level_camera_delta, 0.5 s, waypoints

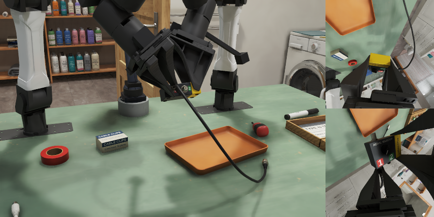R 21 187 594, 69 69 -22, 70 -56 44, 10. L 68 197 646, -33 78 -52, 19 -49 -85, 50. Camera 384, 0 35 94, 100 -1 0

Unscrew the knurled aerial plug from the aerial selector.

R499498500503492485490 L501505497497507512490
